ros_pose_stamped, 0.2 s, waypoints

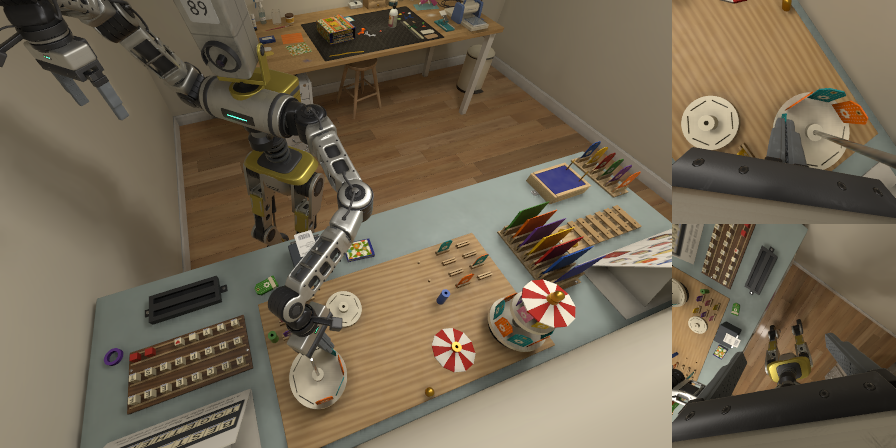R 398 -67 565, 0 0 -100, 0 -100 0, 110. L 532 506 125, 1 43 -90, 100 -2 0, 1. Base. Camera 682 620 921, -51 -27 -82, -44 90 -2
right_pose: {position: {x: 0.3976, y: -0.0668, z: 0.5655}, orientation: {x: -1.000, y: 0.001, z: -0.001, w: 0.001}}
right_gripper: {position: 0.1100}
left_pose: {position: {x: 0.5324, y: 0.5060, z: 0.1246}, orientation: {x: -0.698, y: -0.681, z: -0.157, w: 0.154}}
left_gripper: {position: 0.0009}
base: {forward: 0.0000, left: 0.0000, turn_left: 0.000}

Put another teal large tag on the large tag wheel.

right_pose: {position: {x: 0.3975, y: -0.0667, z: 0.5655}, orientation: {x: -1.000, y: 0.001, z: -0.001, w: 0.001}}
left_pose: {position: {x: 0.5326, y: 0.5143, z: 0.1226}, orientation: {x: -0.739, y: -0.637, z: -0.166, w: 0.144}}
left_gripper: {position: 0.0003}
